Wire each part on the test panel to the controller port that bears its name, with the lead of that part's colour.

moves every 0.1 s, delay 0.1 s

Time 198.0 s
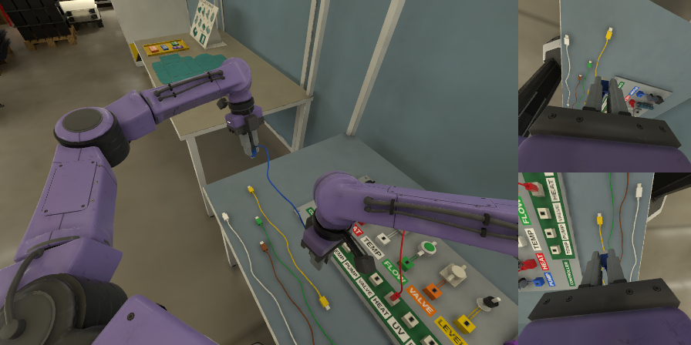C547 R535627306501600493421496439015e602548265 L495615383518596480578498562015e429563331

R457471537517494514500e494504506 L477485523492494494500
R457471538518494514500e492506508 L477486523492494494500
R457471537518494514500e491508509 L477486522492494494500
R458472537517494514500e490509510 L478487520493494495500
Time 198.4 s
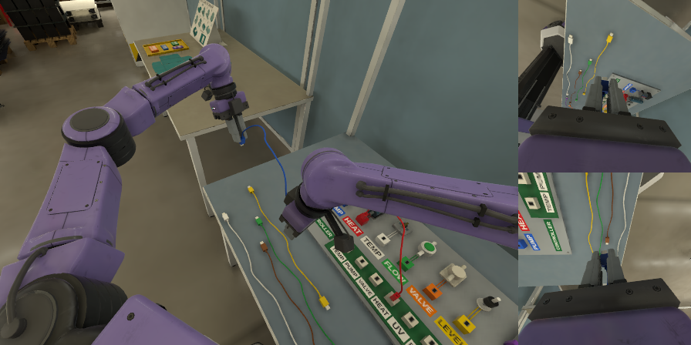C547 R520617319483598513426497433015e599549267 L487610392528592472573498568015e432563332

R459473536517494513500e489509510 L480488518494495495500
R464476532515494512500e488509510 L483490515495495496500
R470481526512495509500e490508508 L487492510495496497500
R482488516508497506500 L492495505
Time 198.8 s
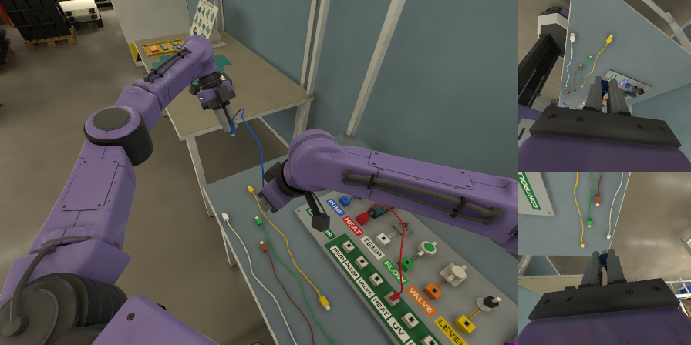C547 R506607331467590529432499427015e595552270 L479605398536588468568499573015e440563334

R492495507
hold
hold
hold
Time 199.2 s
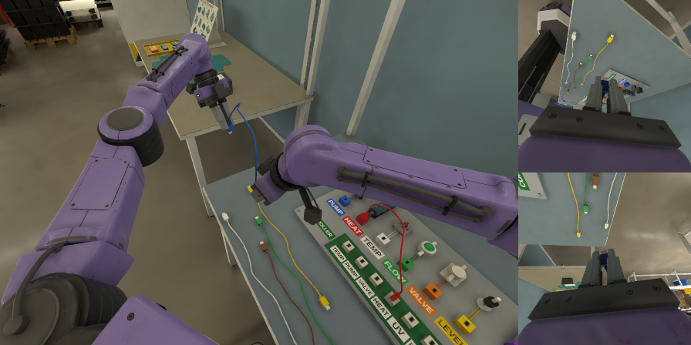C547 R502605334463587533433500426015e594553272 L478605399537587466567500574015e445564335

hold
hold
B500500499
B500500493
B500500482
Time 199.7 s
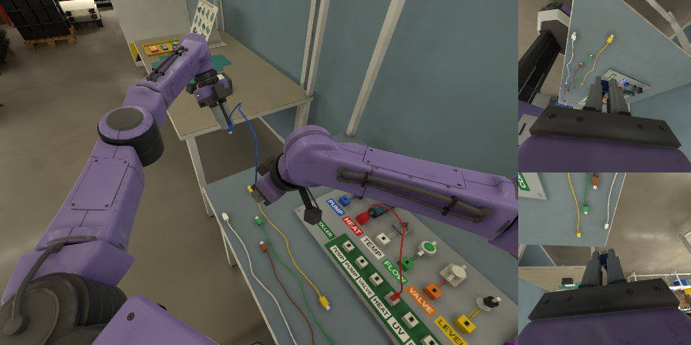C547 R502605334463587533433500426015e594553272 L478605399537587466567500574015e445564334

B500500468
R502500500 L503499500 B500500455
R503500500 L504499500 B500500444
B500500436
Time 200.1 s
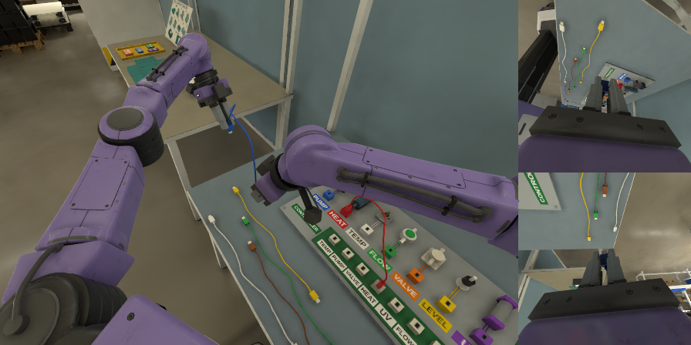C547 R502605334463587533433500426015e593553273 L478605399537587466567500574015e443564333

L502500499 B500500429
R501499499 B500500425
B500500424
B500500425
